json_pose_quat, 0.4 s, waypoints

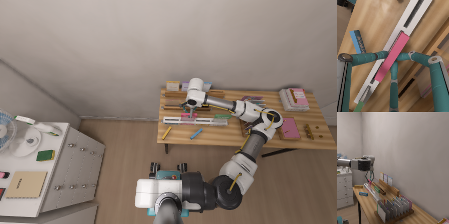R 487 -134 136, -9 0 -100, 100 -1 -9, 12, tips 0 -16 199, 7 8 197, -7 8 197. Base. Camera 66 -6 1064, 42 2 -91, 3 -100 0
{"arm": {"position": [0.487, -0.134, 0.136], "rotation": [0.032, -0.710, -0.703, 0.031], "gripper": 0.012, "thumb": [0.000, -0.016, 0.199], "index": [0.007, 0.008, 0.197], "middle": [-0.007, 0.008, 0.197]}, "base": [0.000, 0.000, 0.000]}

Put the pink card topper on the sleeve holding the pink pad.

{"arm": {"position": [0.487, -0.133, 0.134], "gripper": 0.000, "thumb": [0.000, -0.007, 0.197], "index": [0.002, 0.002, 0.195], "middle": [-0.003, 0.002, 0.195]}}
